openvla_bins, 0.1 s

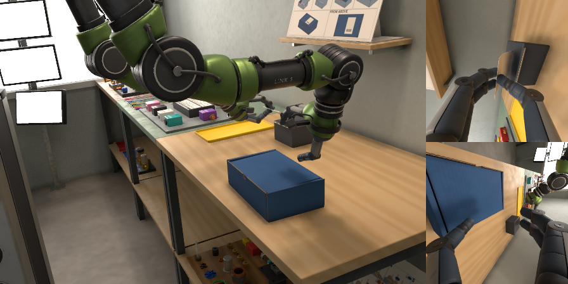R 198 -10 965, -30 32 90, -31 -92 23, 80, tips 0 -49 146, 12 48 146, -12 48 147. L 190 -115 1373, 91 -1 41, -10 96 25, 0, tips 0 7 144, 12 -4 146, -12 -5 146. Base. Camera 1301, -9 -94 -33

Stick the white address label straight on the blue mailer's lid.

128 128 128 128 128 128 161 128 128 128 128 128 128 128 128 128 125 124 124 128 128 128 0 128 128 128 128 128 128 128 128 128 128 128 128
